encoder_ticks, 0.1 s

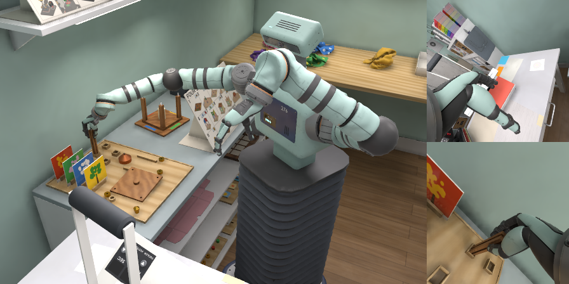R joints 63 65 -65 46 -140 69 -135, 587 -602 115, 0 0 -100, 51 -86 0, 13, tips 12 26 104, 20 51 106, 5 52 105. L joints 114 80 -65 97 131 -113 82, 471 260 512, 0 0 -100, -100 0 0, 81, tips 13 10 103, 18 -89 104, 3 -90 105. Torso joints 307. Base. Camera 950 887 1036, -46 -69 -55, -83 55 0
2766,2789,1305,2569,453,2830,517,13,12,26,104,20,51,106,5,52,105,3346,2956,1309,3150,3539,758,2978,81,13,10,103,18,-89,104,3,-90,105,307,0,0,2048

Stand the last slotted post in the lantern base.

2767,2794,1305,2576,453,2834,518,0,15,46,97,18,41,102,4,44,101,3346,2956,1309,3150,3540,758,2979,81,13,10,103,18,-89,104,3,-90,105,307,0,0,2048
